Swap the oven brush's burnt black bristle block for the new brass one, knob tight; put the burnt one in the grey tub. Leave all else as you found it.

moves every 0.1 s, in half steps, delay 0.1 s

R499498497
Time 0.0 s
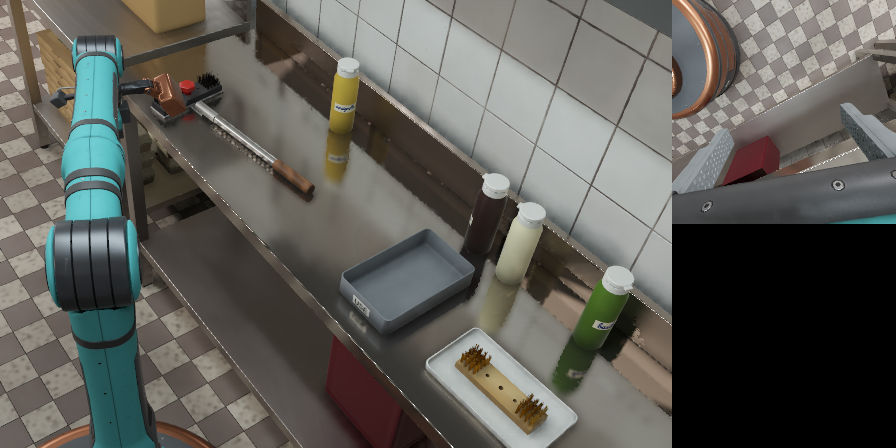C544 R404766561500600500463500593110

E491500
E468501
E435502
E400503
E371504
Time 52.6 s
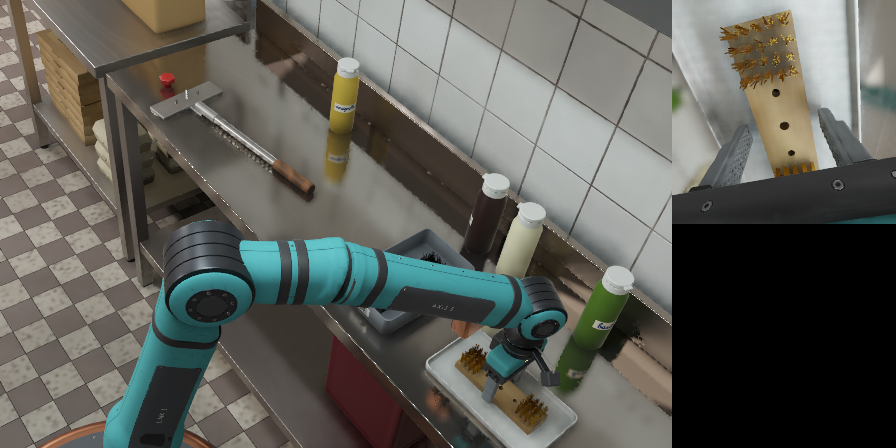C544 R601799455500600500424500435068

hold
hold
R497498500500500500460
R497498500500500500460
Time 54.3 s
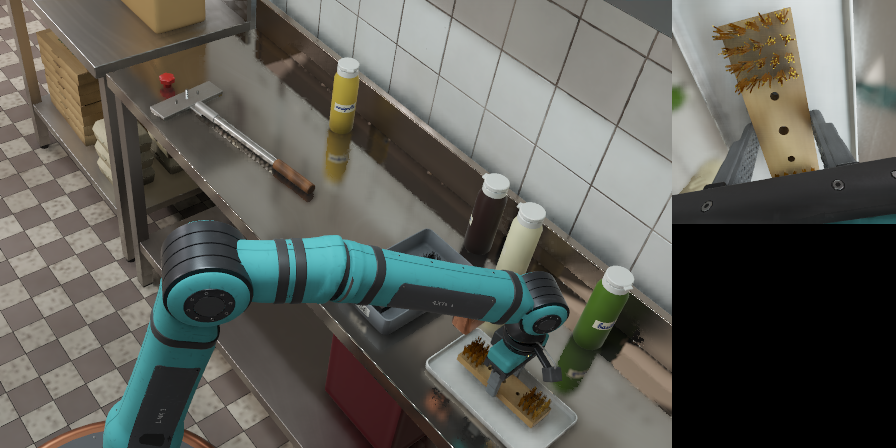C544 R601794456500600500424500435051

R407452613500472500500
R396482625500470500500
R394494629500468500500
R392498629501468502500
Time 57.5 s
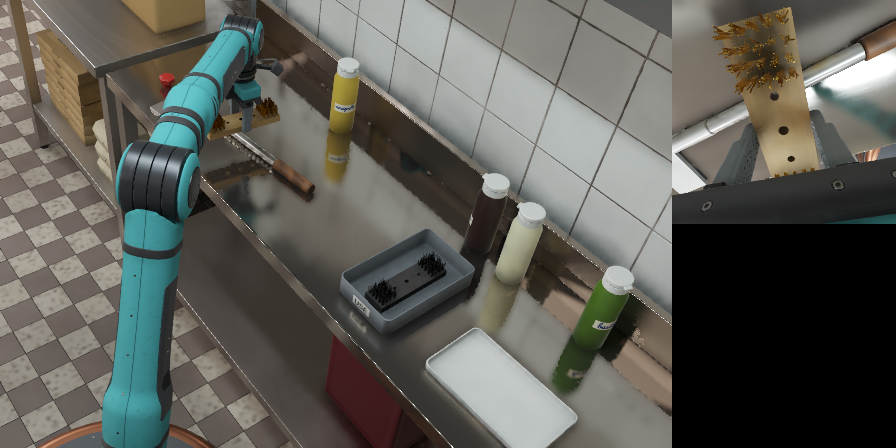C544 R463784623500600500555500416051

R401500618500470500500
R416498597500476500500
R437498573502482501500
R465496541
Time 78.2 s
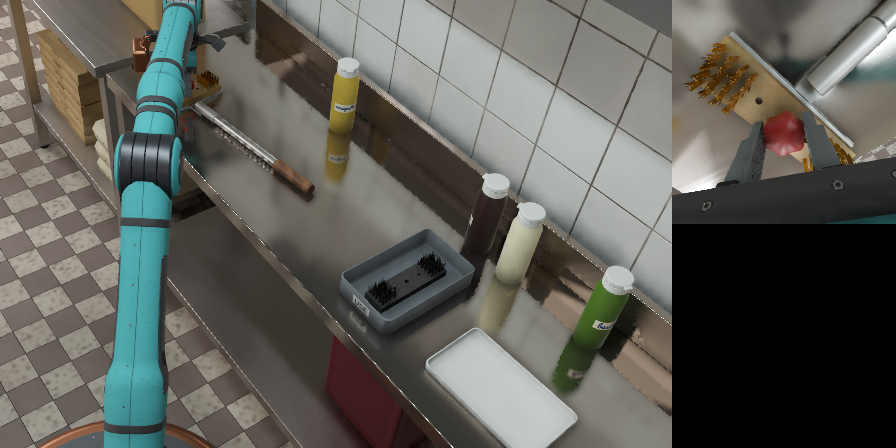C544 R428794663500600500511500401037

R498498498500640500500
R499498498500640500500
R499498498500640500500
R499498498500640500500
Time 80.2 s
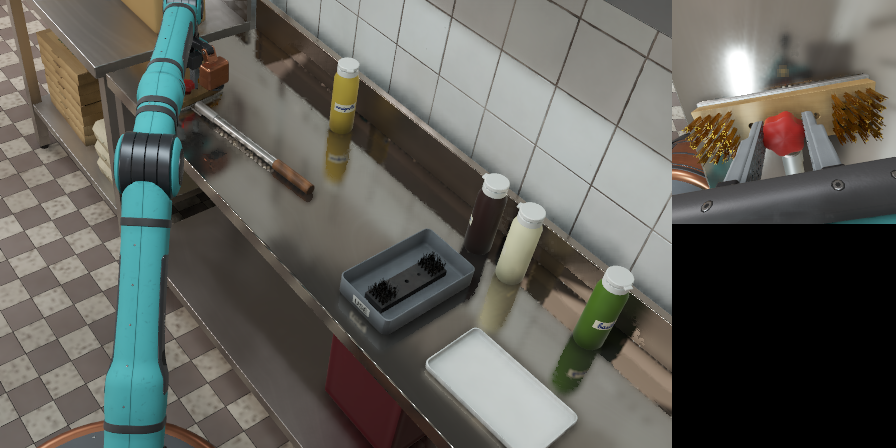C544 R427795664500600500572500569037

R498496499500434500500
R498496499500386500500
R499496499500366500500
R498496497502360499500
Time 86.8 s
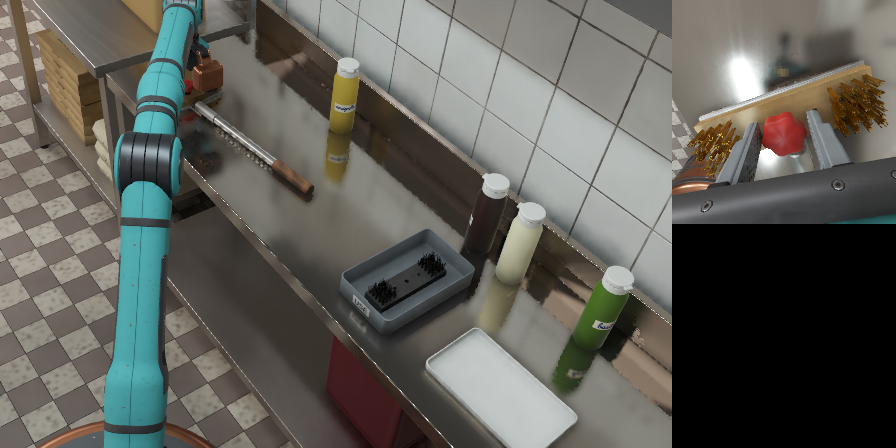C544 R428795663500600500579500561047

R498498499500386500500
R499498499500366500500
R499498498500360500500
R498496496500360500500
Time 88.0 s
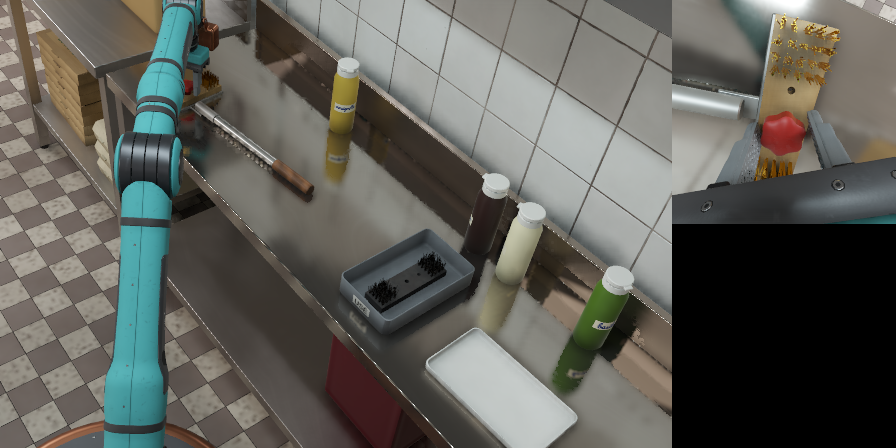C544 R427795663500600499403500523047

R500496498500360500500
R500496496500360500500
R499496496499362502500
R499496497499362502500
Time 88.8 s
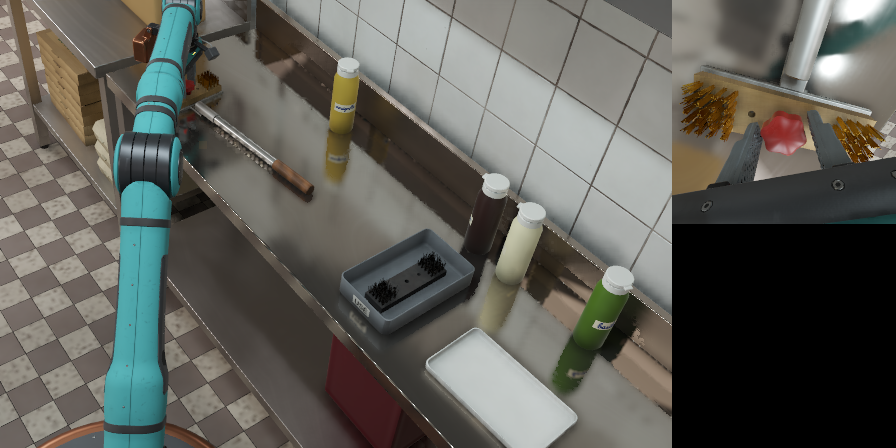C544 R427795663501600500482500402047

R500498498500360500500
R498498498500360500500
R499496497498360499500
R499496497498360499500
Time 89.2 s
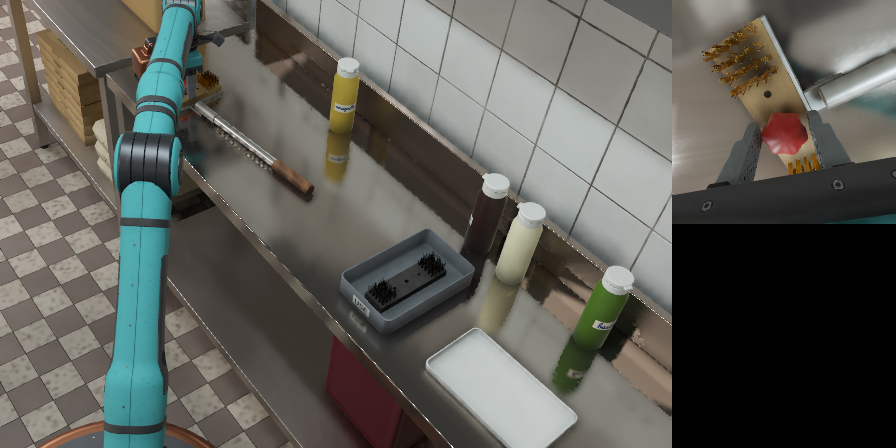C544 R428795663500600501559500420047

R500496497499374499500
R499496498500414500500
R499496498500458500460
R499498498500488500460
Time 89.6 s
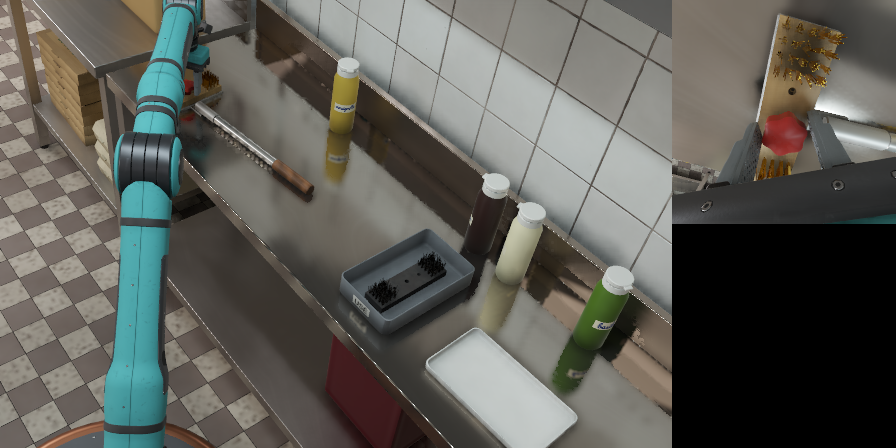C544 R428795663500600500596500473047

R499498496500500500460
R499496496500502500490
R499496496500502500490
R499496496500500500490
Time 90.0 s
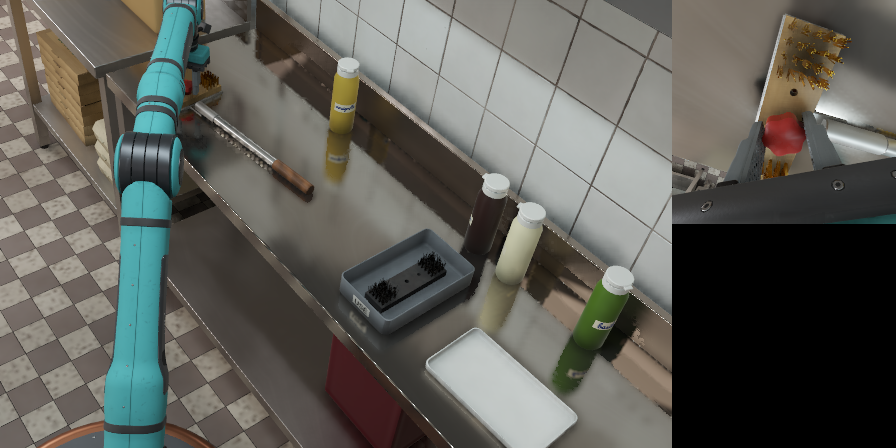C544 R428795664500600500597500475038

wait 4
R500498498500546500500
R500498498500590500500
R499498498500628500500
R499498498500638500500
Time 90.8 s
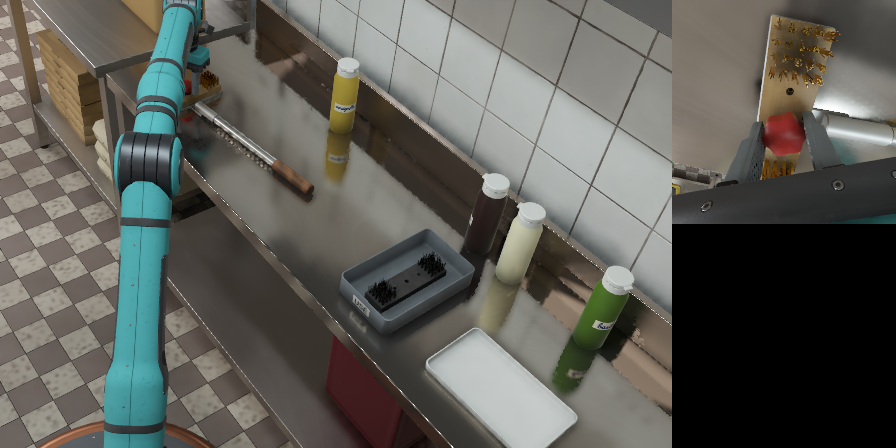C544 R428795663500600500590500456038

R498498497500640500500
R497498497500640500500
R498498499500640500500
R499498497500640500500
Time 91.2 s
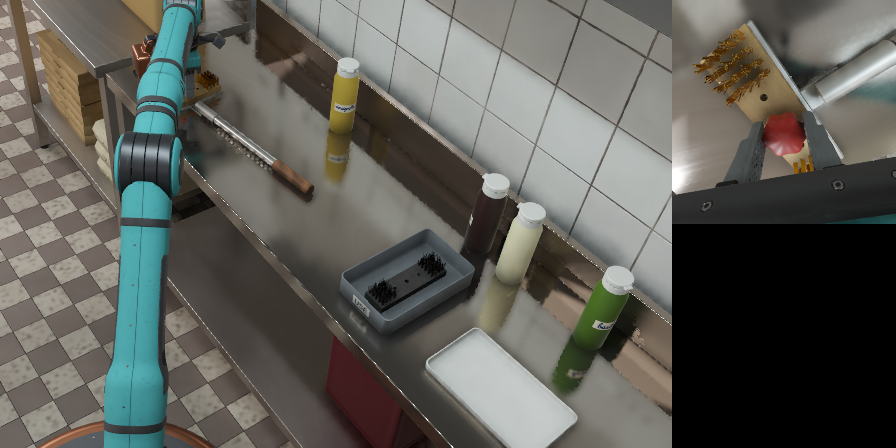C544 R428795663500600500531500405038

R498498498500640500500
R498498498500640500500
R499498498500640500500
R499498498500640500500
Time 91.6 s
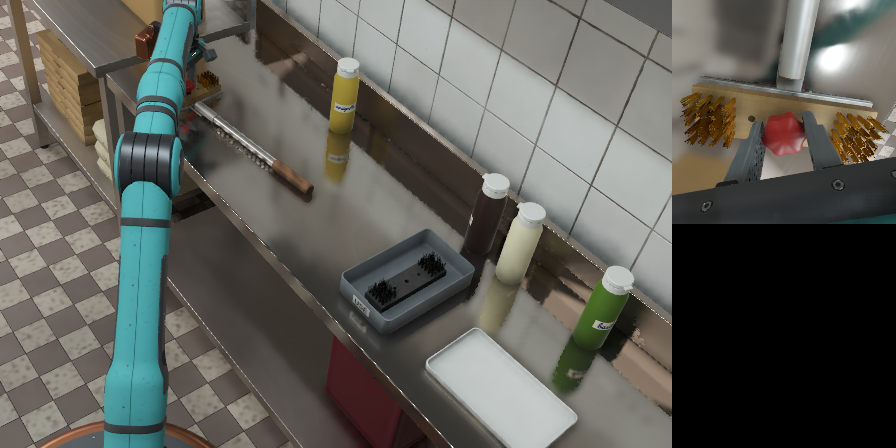C544 R428795663500600500452500412038

R499498498500640500500
R498498499500640500500
R499498497500640500500
R499498498500640500500
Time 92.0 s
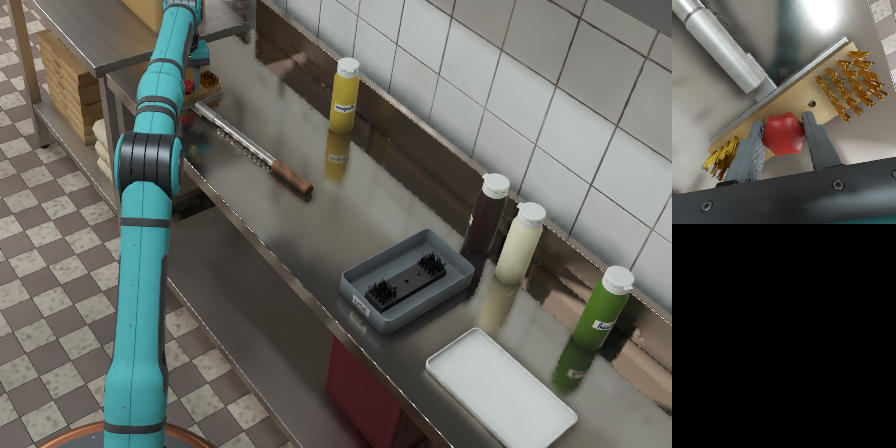C544 R428795663500600500403500475038

R498498498500640500500
R500498498500640500500
R499498498500640500500
R501498497500640500500
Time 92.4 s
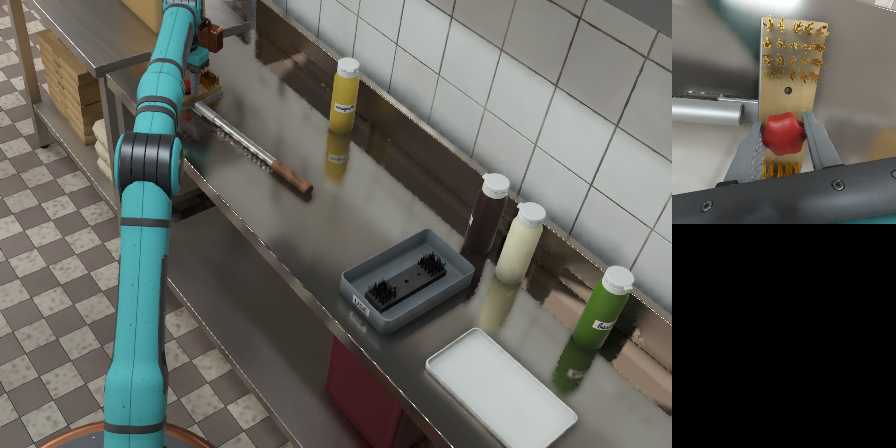C544 R427795664500600500416500553038

R500498497500640500500
R499498497500640500500
R499498497500640500500
R499498496500638500500
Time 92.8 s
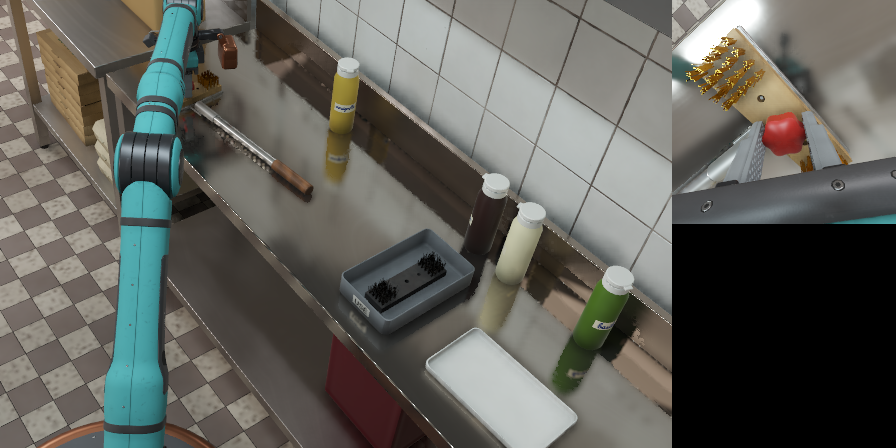C544 R427795664500600500481500598038

R500498496500638500500
R499498496500638500500
R499498498500612500500
R500498497500568500510
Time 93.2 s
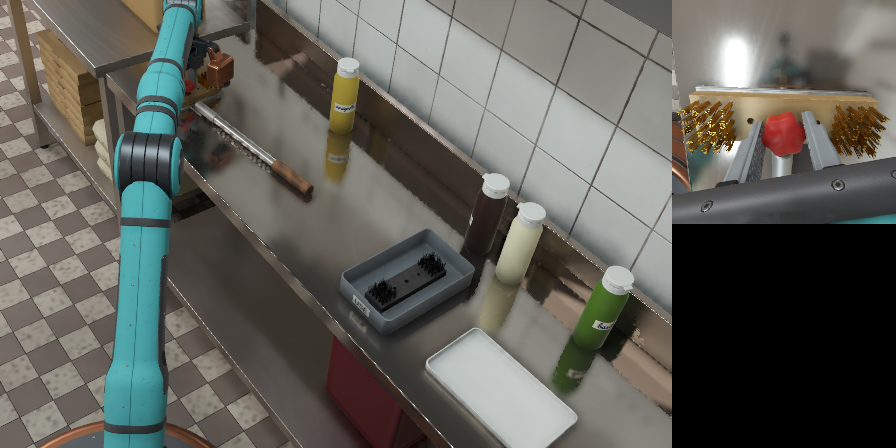C544 R428795663500600500558500582038

R500498497500500500500
R500496497500436500500
R497496498500390500500
R497496497500368500500
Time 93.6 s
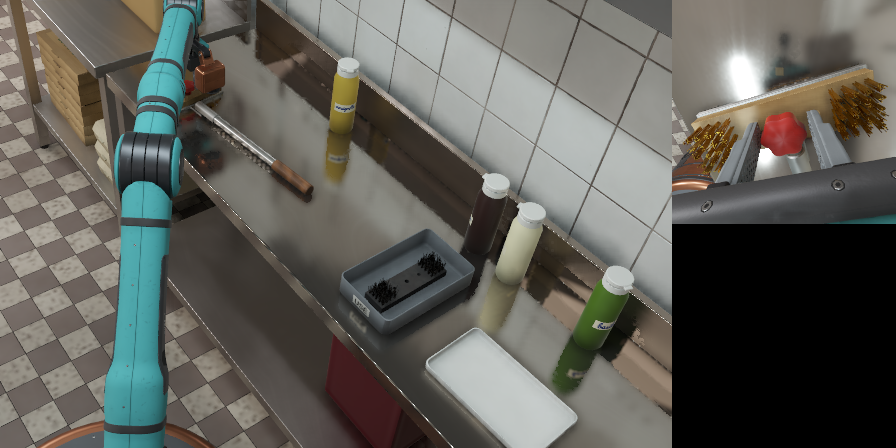C544 R428795663500600500571500570048

R498496497500362500500
R499496498502362499500
R500496498502362500500
R500496498502362500500
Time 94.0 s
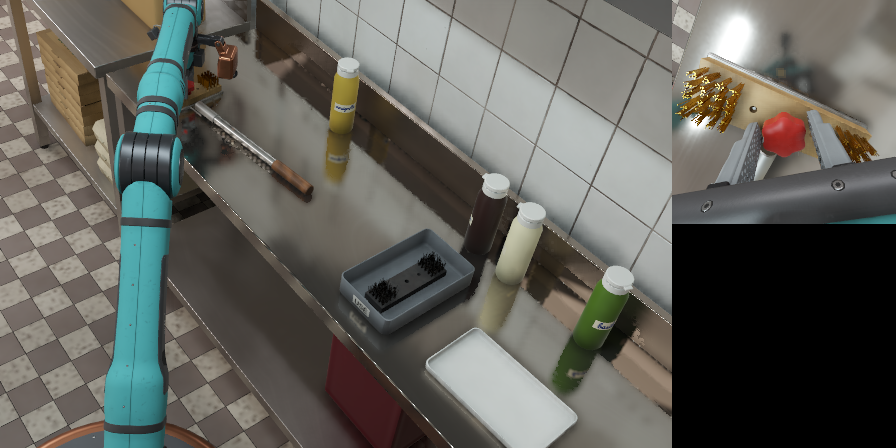C544 R427795663500600499501501600048

R498496498500362500500
R499496497500364500500
R499496497500364500500
R500496497500364500500
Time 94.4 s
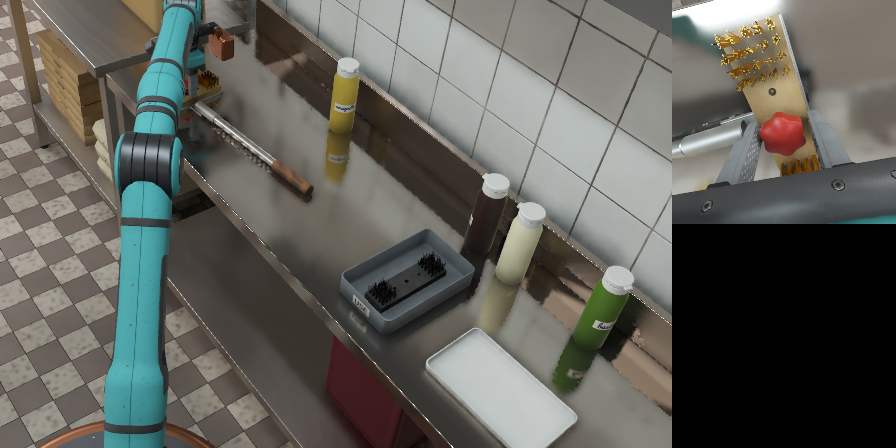C544 R427795664500600499429500570048

R499496496500362500500
R499496496500362500500
R500496498500362502500
R500496498502364502500
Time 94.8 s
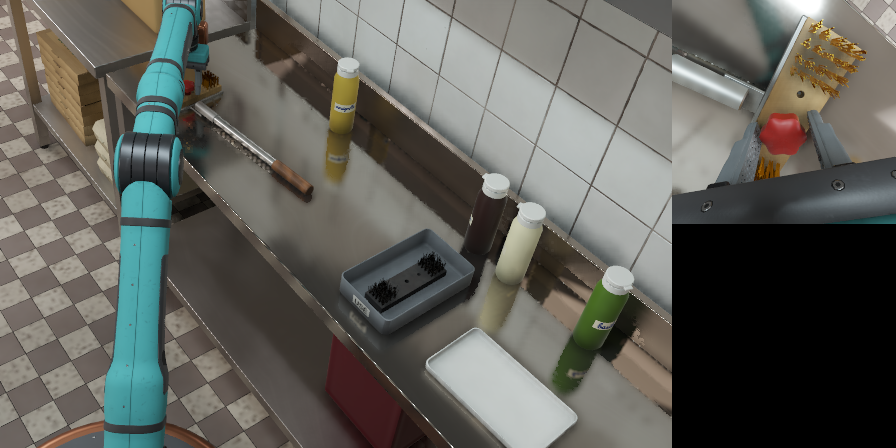C544 R427795663500600499400500498048

R500496498502364500500
R499496497500364500500
R500496497500362500500
R499498499500362500500
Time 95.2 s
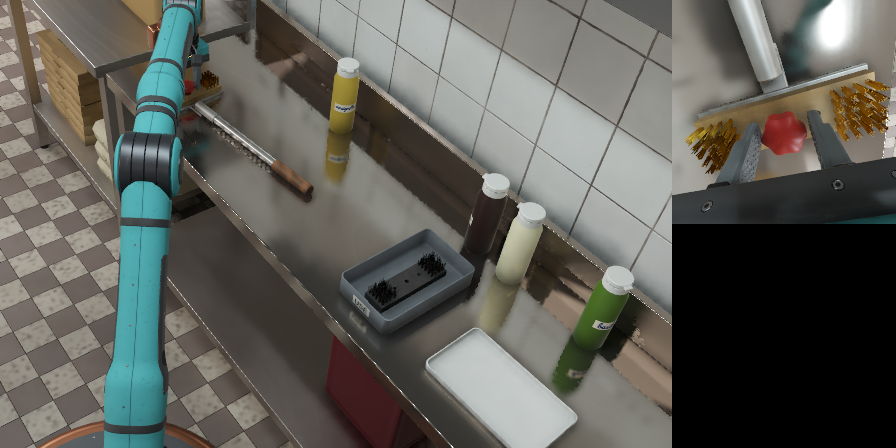C544 R428795663500600500432500427048

R499498498500362500500
R499496496500364500500
R500498498498364500500
R500498498498364500500
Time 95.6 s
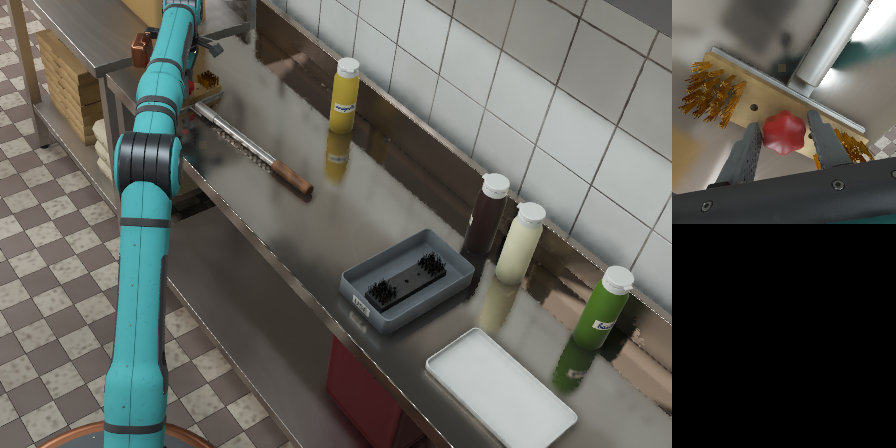C544 R428795663500600501505501400048

R499498498498364500500
R497496496500382500500
R497496498500424500500
R499496499500466500460
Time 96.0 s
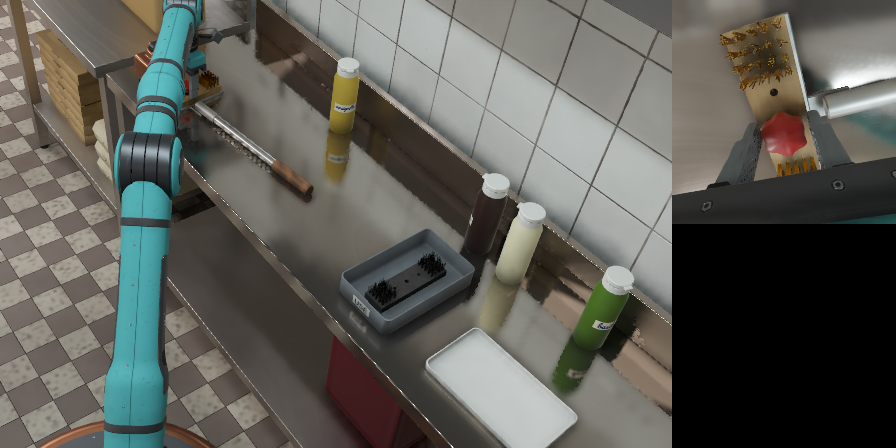C544 R428795663500600500574500433048

R499498498500492500460
R499496498502500499463
hold
hold
hold
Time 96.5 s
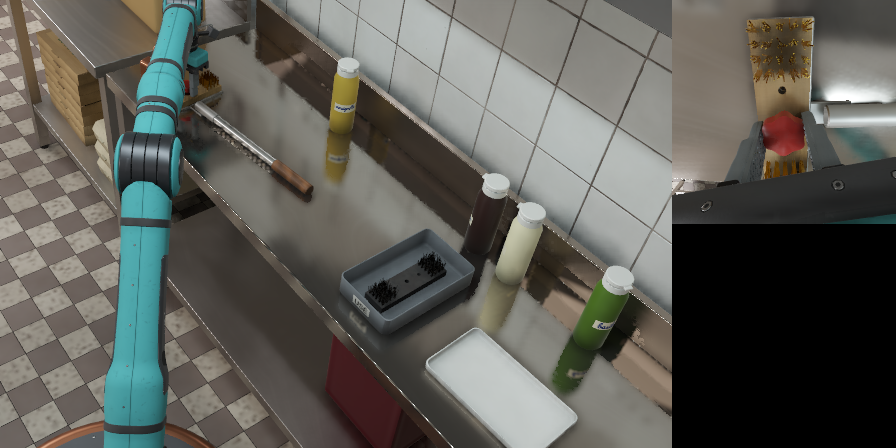C544 R428795663500600500583500445037

R499498498500548500500
R499498498500594500500
R499498498500632500500
R500500497500640500500
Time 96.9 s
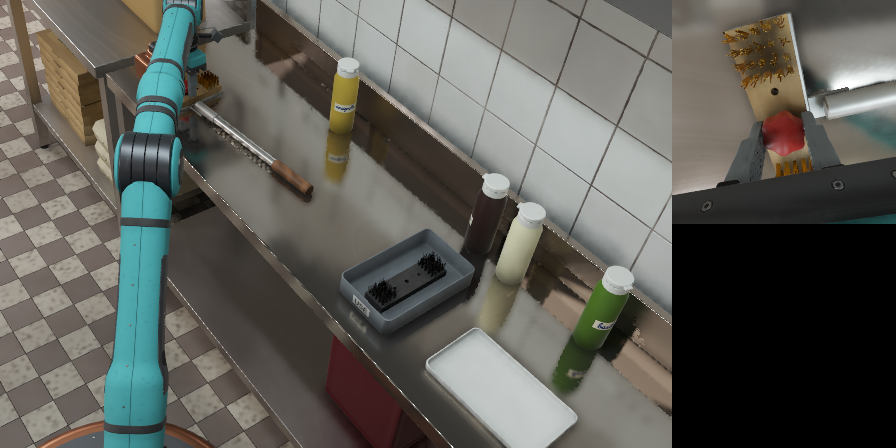C544 R428795663500600500562500422037

R499500497500642500500
R499500497500644500500
R498502498500644500500
R500502498500644500500
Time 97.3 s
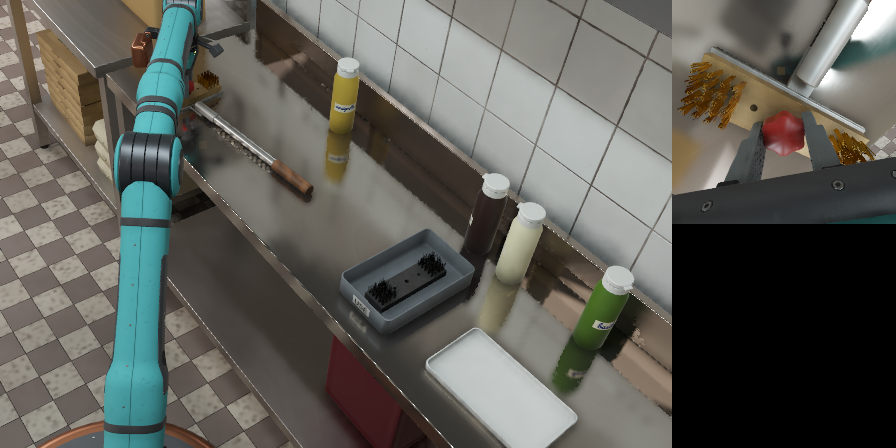C544 R428795663500600500484500401037

R499502498500644500500
R499504498500644500500
R500504497500644500500
R500504497500644500500
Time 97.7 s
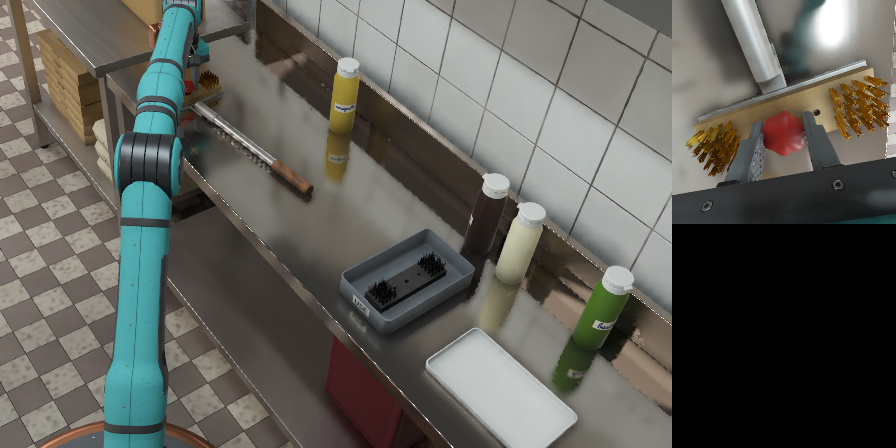C544 R428795664500600500416500446037

R499506497500644500500
R499506498500644500500
R498506496500644500500
R499506496500644500500
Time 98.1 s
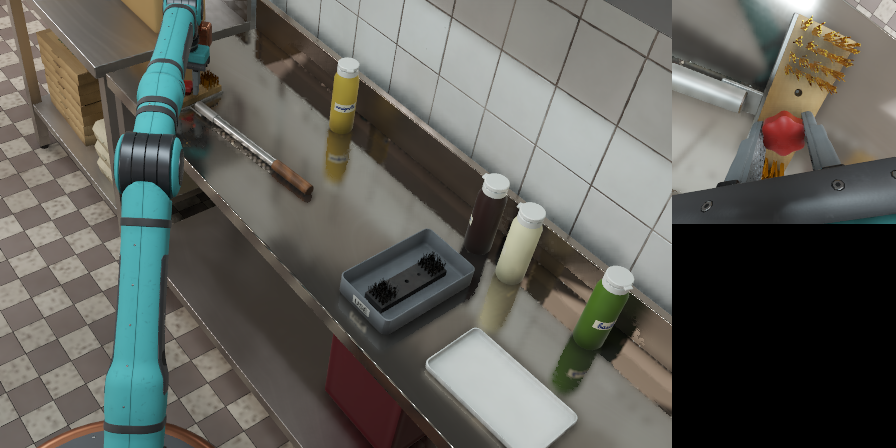C544 R428795664500600500403500526037

R499508496500644500500
R498508497500638500500
R497508497500608500500
R498508496500574500500
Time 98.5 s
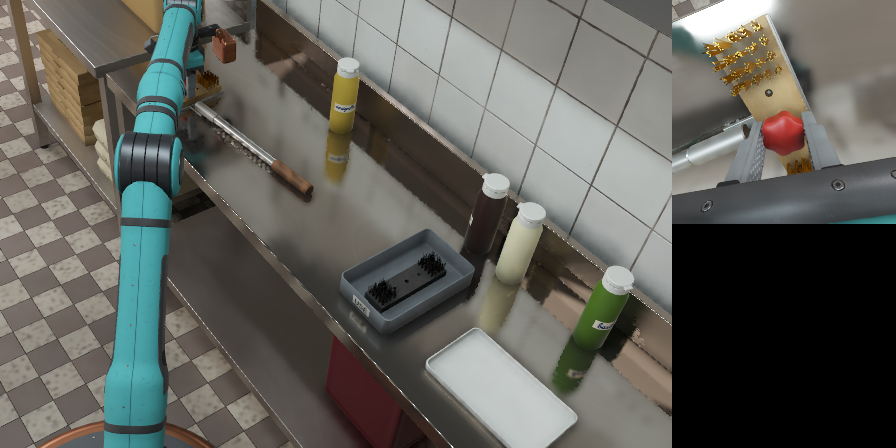C544 R428795664500600500460500592037

R499508497500548500500
R499508497500538500500
R499508498500536500500
R498508498500536500500
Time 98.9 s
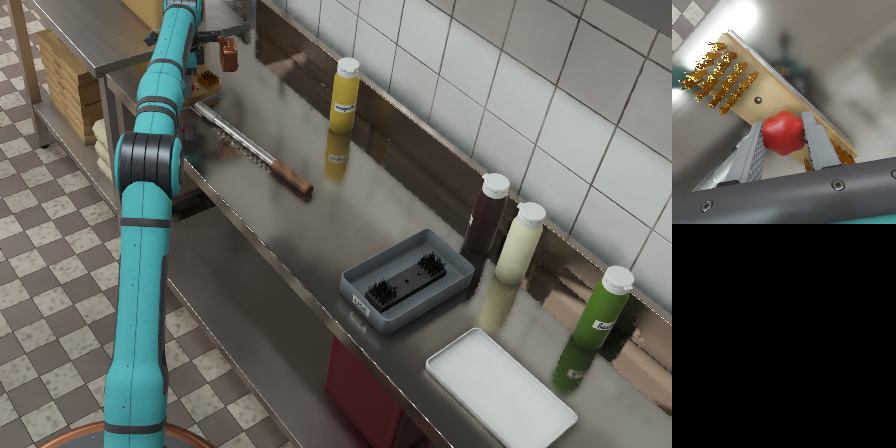C544 R428795663500600500483500599037

R498508498500536500500
R498508498500536500500
R498508498500536500500
R498508498500536500500
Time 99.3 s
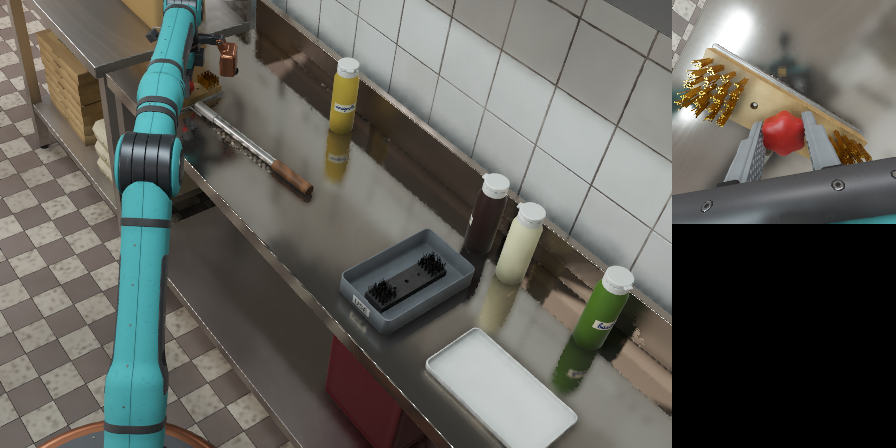C544 R428795663500600500503500600037

R498508498500530500500
R498508498500522500500
R498508498500516500500
R500496498500498500500
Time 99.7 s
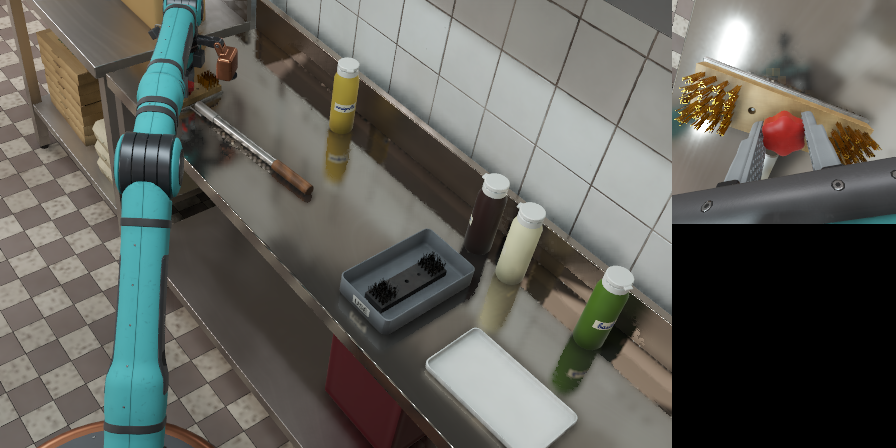C544 R428795663500600500518500598037

hold
hold
hold
hold
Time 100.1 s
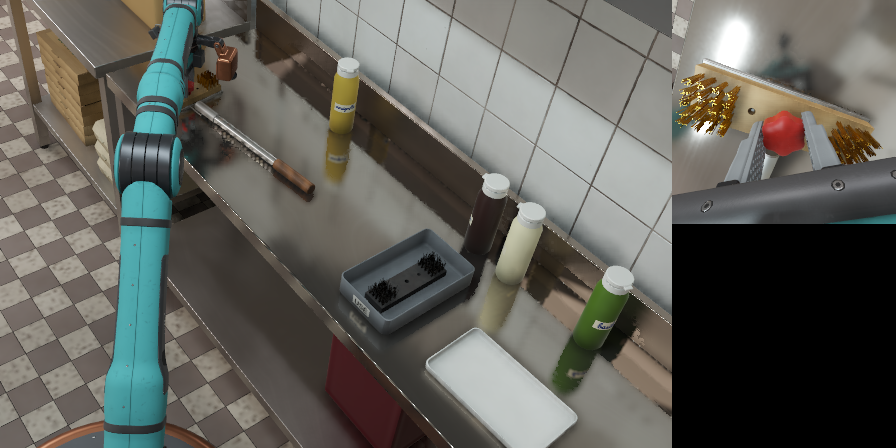C544 R428795664500600500518500598037

hold
R499496496500498500514
hold
hold
hold
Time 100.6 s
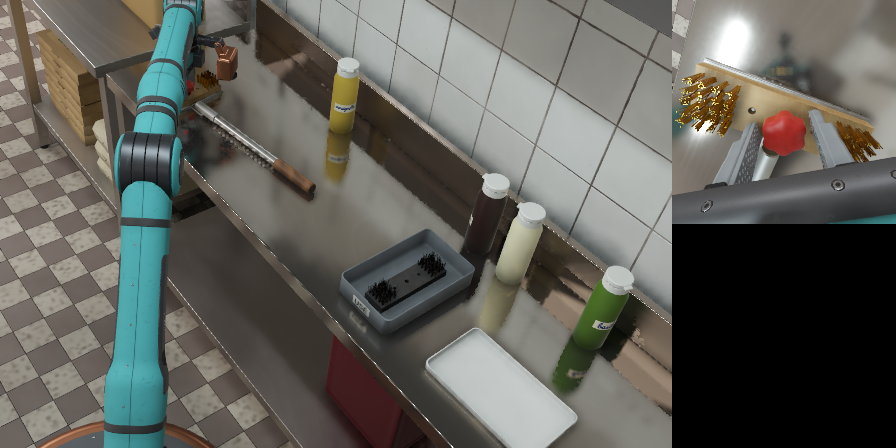C544 R428795663500600500517500598051

R498494498
R498482498
R498462498
R500434498
R500410498
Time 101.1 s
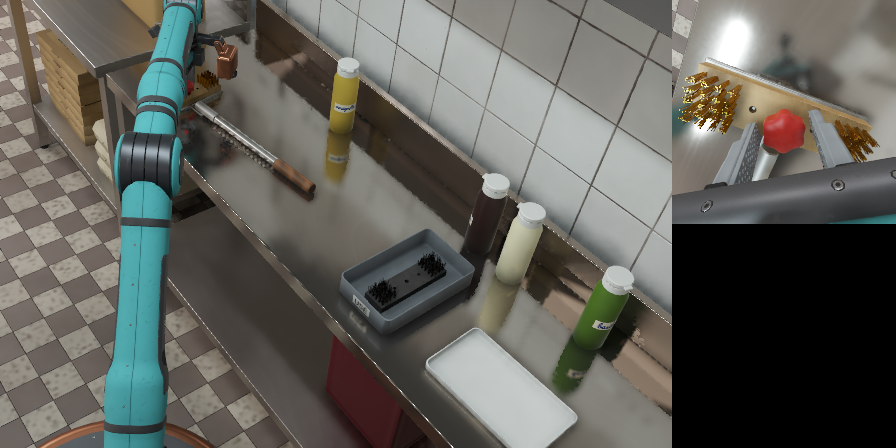C544 R428794664500600500517500599051

R500390498
R499384496500500500530
R499394496
R499416496500500500540
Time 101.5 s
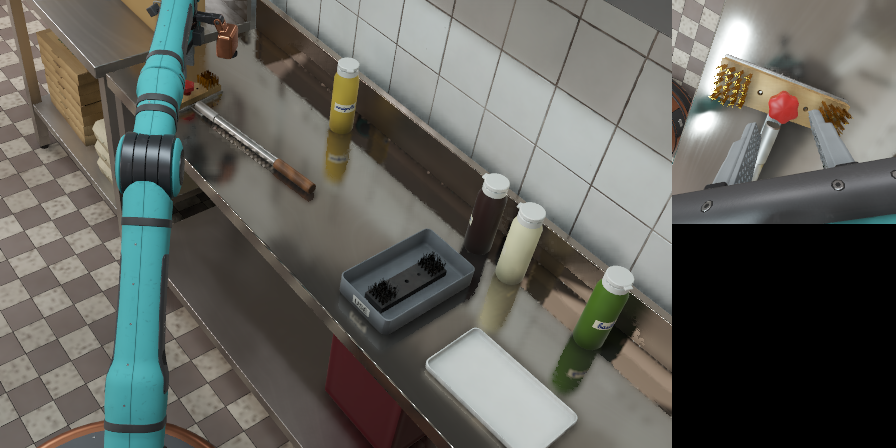C544 R428777664500600500517500599051

R498444498500500500540
R498466498500500500540
R497482496500498500540
R499492496500498500536
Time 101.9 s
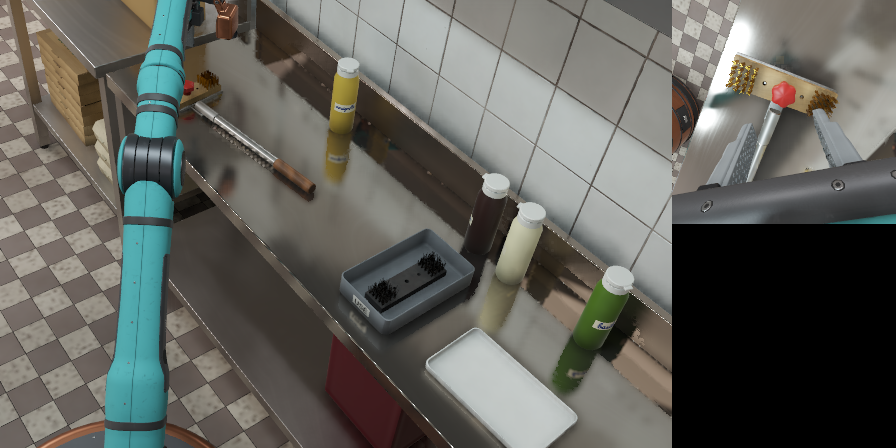C544 R428766664500600500517500599069

hold
hold
hold
hold
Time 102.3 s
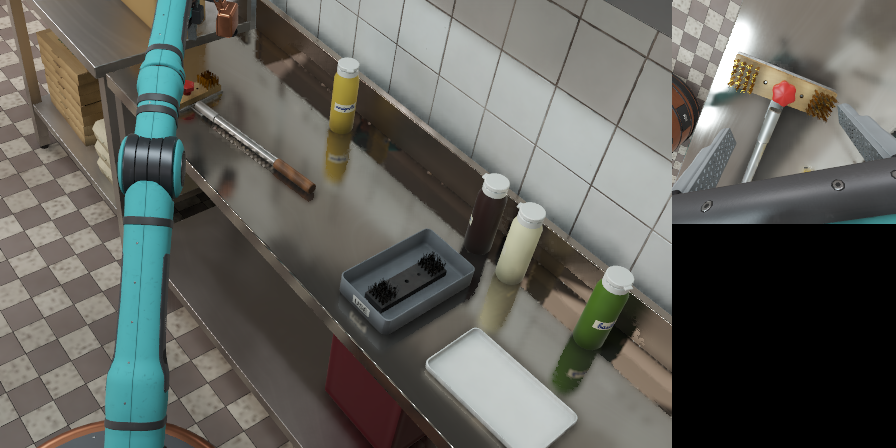C544 R428765663500600500516500599105

hold
hold
hold
hold
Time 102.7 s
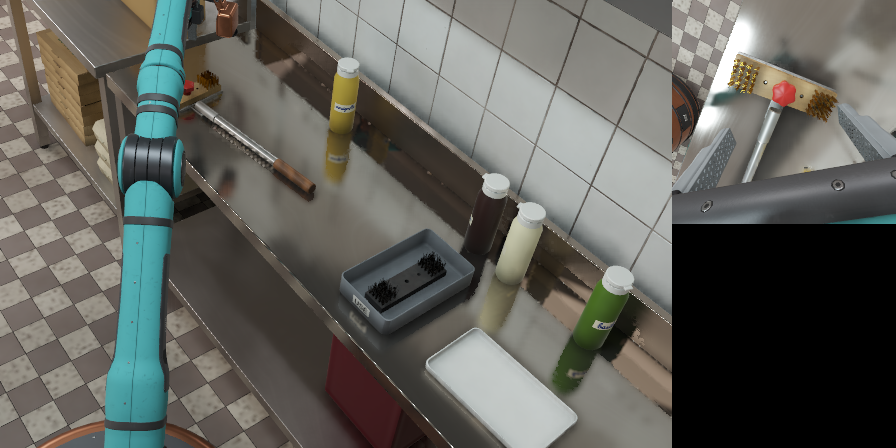C544 R428765663500600500516500599105

hold
hold
hold
hold
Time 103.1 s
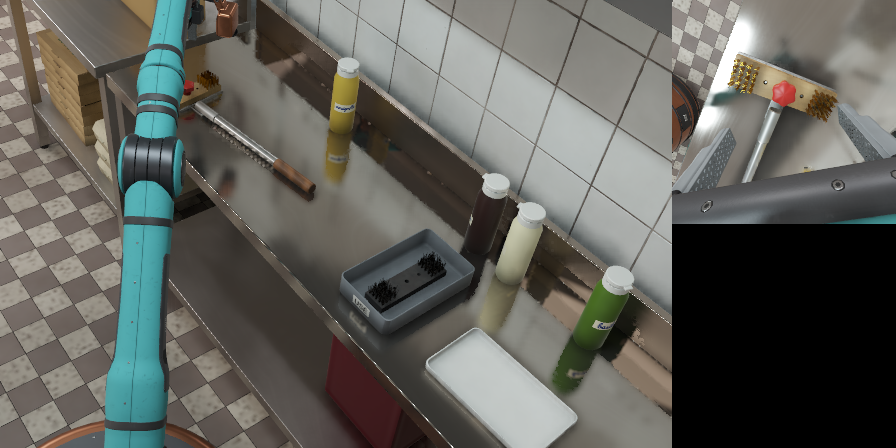C544 R428765663500600500516500599105

done
